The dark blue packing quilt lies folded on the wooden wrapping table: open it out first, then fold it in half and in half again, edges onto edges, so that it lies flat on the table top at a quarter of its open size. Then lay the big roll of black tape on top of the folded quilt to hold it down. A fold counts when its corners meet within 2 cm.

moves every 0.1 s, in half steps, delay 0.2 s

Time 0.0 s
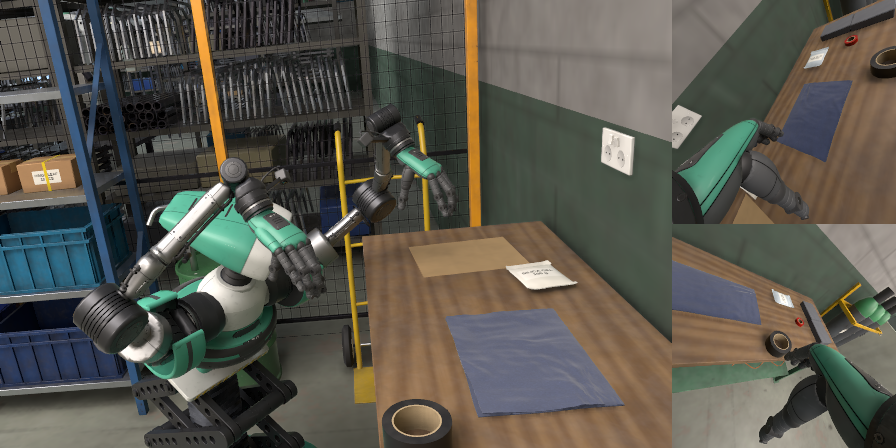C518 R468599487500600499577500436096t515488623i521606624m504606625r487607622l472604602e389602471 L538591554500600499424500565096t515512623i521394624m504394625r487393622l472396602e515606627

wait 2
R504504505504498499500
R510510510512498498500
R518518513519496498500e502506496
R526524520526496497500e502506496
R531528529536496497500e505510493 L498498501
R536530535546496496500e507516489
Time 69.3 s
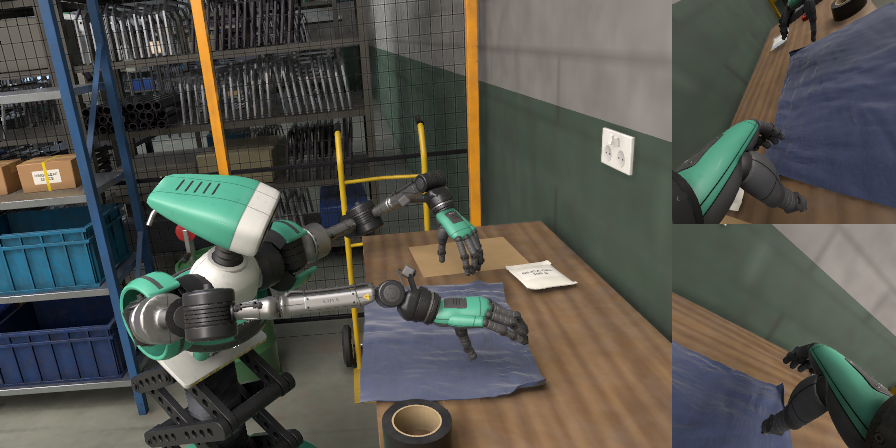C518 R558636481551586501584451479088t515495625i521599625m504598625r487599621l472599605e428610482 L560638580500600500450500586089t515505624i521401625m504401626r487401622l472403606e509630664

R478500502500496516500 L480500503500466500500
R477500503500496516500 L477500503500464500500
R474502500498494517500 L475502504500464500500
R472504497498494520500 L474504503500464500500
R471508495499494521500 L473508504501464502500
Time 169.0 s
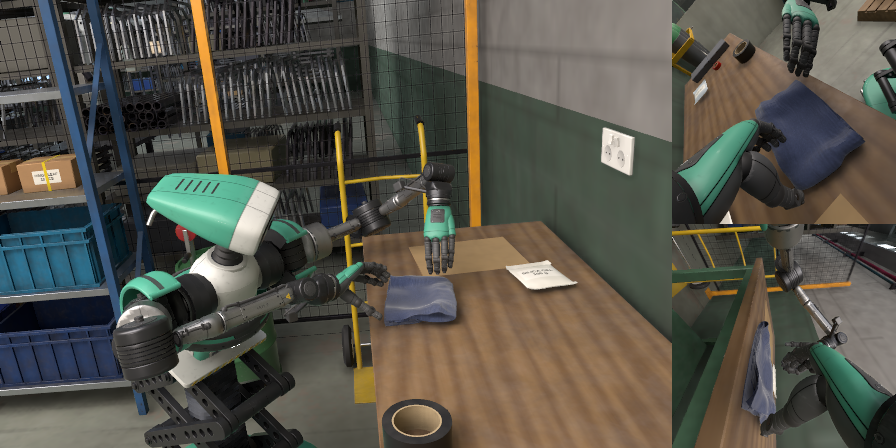C518 R508640549581558508517464592091t515494625i521600626m504600625r487600621l473600604e403615466 L548636583503598517523483596075t515498625i521408625m504408626r487408621l472407608e515627655

R503512552504508502500 L513518408
R508514542 L508532430
R510510528 L504550461
R508508517 L502552483
R506508511 L501542494
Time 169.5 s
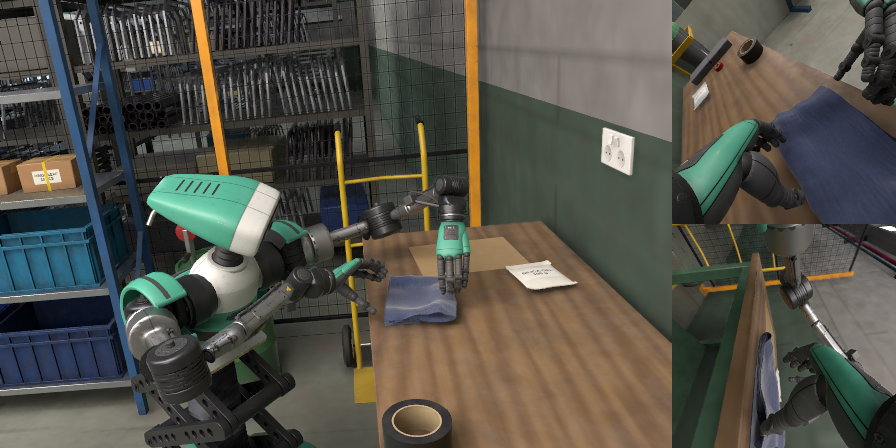C518 R507644561580560504524462589091t515494625i521600626m504600625r487600621l473600604e415629469 L551640561503598518523482596075t515498625i521408625m504408626r487408621l472407608e521626639

R504504505 L499526498
hold
R498500501
L500502500502500499500i500499500
R500500500
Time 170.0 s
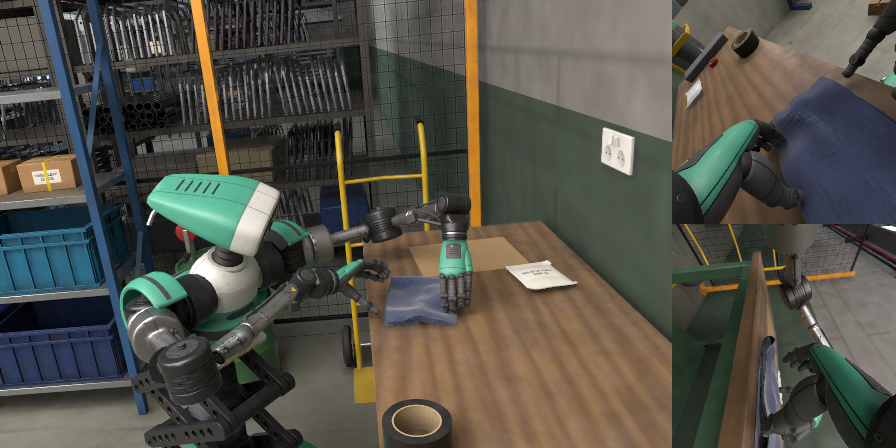C518 R509645564580560504524462589091t515494625i521600626m504600625r487600621l473600604e418631470 L551649558503599517523483596075t515498625i521409625m504408626r487408621l472407608e521629640

hold
L498506501i500498500
L498508501
L500508500
Lm500501500
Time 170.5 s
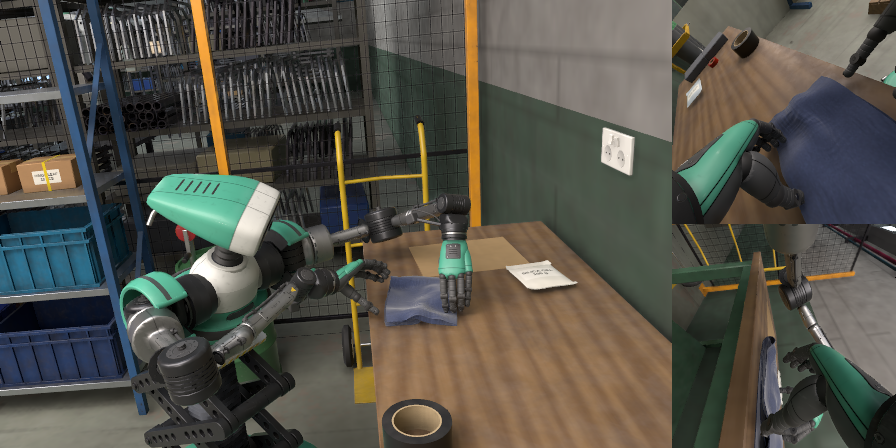C518 R509645564580560504524462589091t515494625i521600626m504600625r487600621l473600604e418631470 L551649558504599517523483596075t515498625i521409625m504408626r487408621l472407608e521629640

L500506500
Li500497500
hold
Lm500500499
hold
Li500496500
Rt500499500i500501500m500502500r500502500l499501500
R507502499
R516506500 Li501498500m500501501r500502500l500502501
R521508501 Lt501495501i500502500m500502501r500505500l500504502
R526506500498500501500 Lt501490500i500504500m500503500
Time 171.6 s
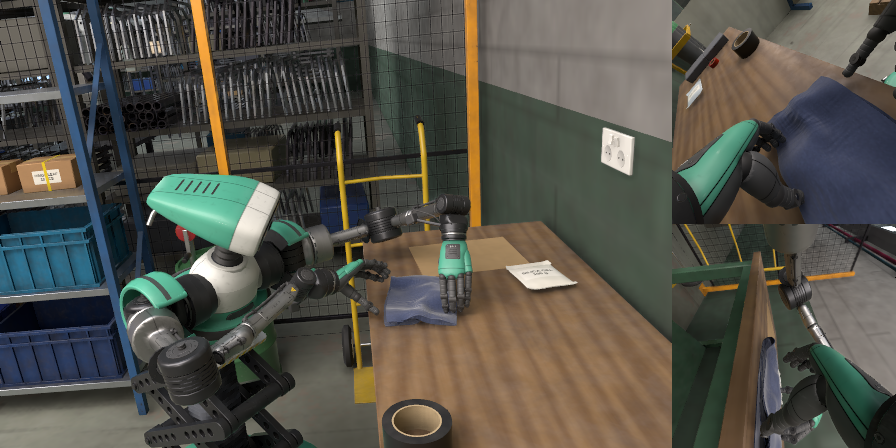C518 R509645564580560504524462589093t515493625i522601626m504601625r487602622l472601604e419631470 L551650558504599516523483596075t515498625i520408626m504408625r487408621l472407608e521629640

R526502500 Li500504500m500503500
R524498501 Lt500493500i500504500m500503500r500502500l500502500
R518492501 Lt500497500i500505500m500504500r500504500l500505500
R513488500 Lt500499500m500504500r500505500l500505500
R510488500 Lt500501500r500505500l500504500
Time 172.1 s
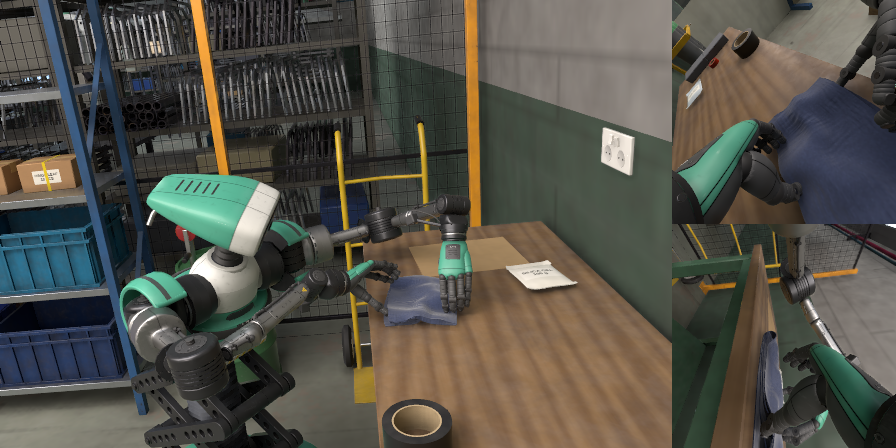C518 R515647564580560503524463590094t515493625i522601626m504602625r487602622l472601604e422630472 L551650558504599516523483596064t516490625i521410626m504411625r487413621l472411609e521629640

R512490498 Lm500502500r500504500l500503500
R515498496
R516506495 Lt500501499
R517512492 L501504502r500501500
R514514492 Lt500501500
